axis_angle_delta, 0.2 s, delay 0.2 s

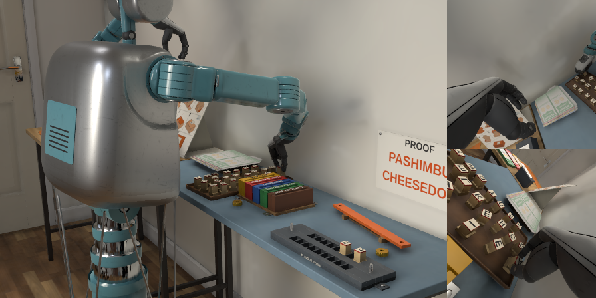R 612 -66 52, 17 -2 -98, 15 99 0, 4, tips 15 32 124, 16 59 125, 6 44 70. L 412 250 429, 0 0 -100, -100 0 0, 39, tips 15 -19 124, 24 -74 125, 6 -74 125. Base. Camera -729 -1403 589, 61 75 -24, 77 -64 -3

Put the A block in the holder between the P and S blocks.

right position: -1.2 -2.0 5.5; rotation: -0.04 0.03 -1.00 9.6; gripper: 0.0; thumb: 0.2 1.9 -0.6; index: 0.3 -1.8 -0.7; middle: 0.0 0.0 -0.4
left position: 0.0 0.0 0.0; gripper: 3.9; thumb: 0.0 0.0 0.0; index: 0.0 0.1 0.0; middle: 0.0 0.0 0.0
base: 0.0 0.0 0.0
